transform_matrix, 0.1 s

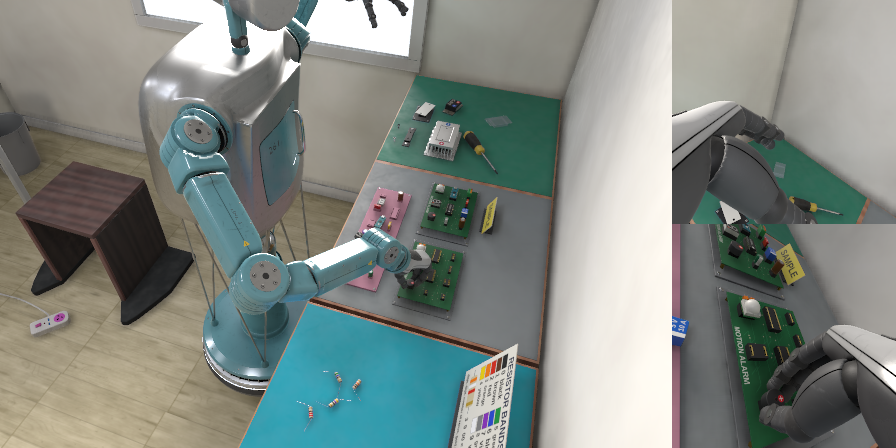R 505 -112 21, 1 1 -100, 70 71 1, 14, tips 16 31 124, 24 60 126, 8 59 125. L 263 478 398, 73 -38 -57, -49 -87 -5, 96, tips 15 12 123, 21 -106 124, 4 -106 125. Base. Camera 594 -904 1020, -23 66 -72, 94 33 0
right matrix: -0.710 0.704 0.006 0.505 0.704 0.710 0.007 -0.112 0.001 0.010 -1.000 0.021; gripper: 0.014; thumb: 0.016 0.031 0.124; index: 0.024 0.060 0.126; middle: 0.008 0.059 0.125
left matrix: 0.475 -0.488 0.732 0.263 -0.315 -0.871 -0.376 0.478 0.821 -0.052 -0.568 0.398; gripper: 0.096; thumb: 0.015 0.012 0.123; index: 0.021 -0.106 0.124; middle: 0.004 -0.106 0.125
base: 0.000 0.000 0.000

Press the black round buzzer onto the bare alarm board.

right matrix: -0.709 0.705 0.004 0.504 0.705 0.709 0.004 -0.113 0.000 0.005 -1.000 0.020; gripper: 0.016; thumb: 0.016 0.029 0.124; index: 0.024 0.061 0.126; middle: 0.009 0.061 0.125
